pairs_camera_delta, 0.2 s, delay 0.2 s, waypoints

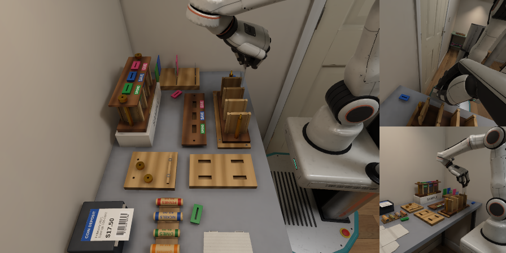R 198 -236 745, 10 31 94, 99 -4 -10, 0, tips 22 57 177, 34 76 178, 10 75 178, -14 59 81, -30 55 76. Base. Camera 620, -3 -68 -73

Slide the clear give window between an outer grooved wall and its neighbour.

position x=+2 y=+4 z=+5 rotation rx=-0.3 ry=-0.4 rz=+0.3 thumb thumb_x=+2 thumb_y=+25 thumb_z=-10 index index_x=-3 index_y=-10 index_z=-4 middle middle_x=-2 middle_y=-12 middle_z=-6 ring ring_x=-1 ring_y=+0 ring_z=-1 little little_x=+1 little_y=+0 little_z=+1 | base forward=+0 left=+0 turn_left=+0.0
